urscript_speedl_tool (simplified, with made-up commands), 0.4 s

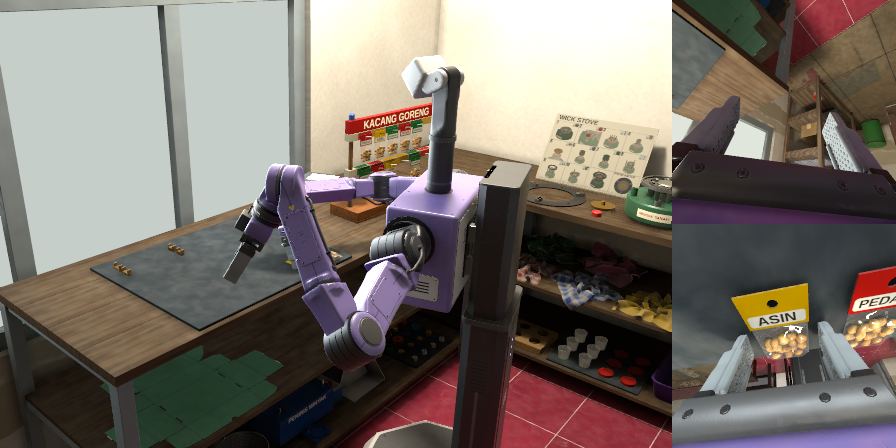R -78 832 1775, 32 91 -28, 65 0 76, 74. L -198 589 1233, -50 87 3, -6 0 -100, 94. Base. Camera 1621, 1 37 93, 100 -1 0

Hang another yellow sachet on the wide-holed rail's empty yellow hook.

right: speedl(in_tool([0.000, 0.000, 0.000, 0.00, 0.00, 0.00]), a=5)
right: rq_move(128)
left: speedl(in_tool([0.000, 0.000, 0.000, 0.00, 0.00, 0.00]), a=5)
left: rq_move(0)
set_base([0.000, 0.000, 0.000])
